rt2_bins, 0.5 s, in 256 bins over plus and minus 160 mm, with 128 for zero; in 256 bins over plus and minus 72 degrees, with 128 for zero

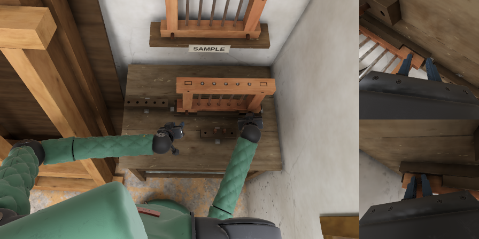R 632 -468 54, 71 -22 -67, 0 95 -31, 14. L 564 -107 84, 65 -33 -69, 4 92 -40, 36. Base. Camera 142 -118 1271, 35 0 -94, 2 -100 0

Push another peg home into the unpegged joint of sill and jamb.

0 122 128 128 128 128 128 171 128 128 128 128 128 128 171 128 128 128
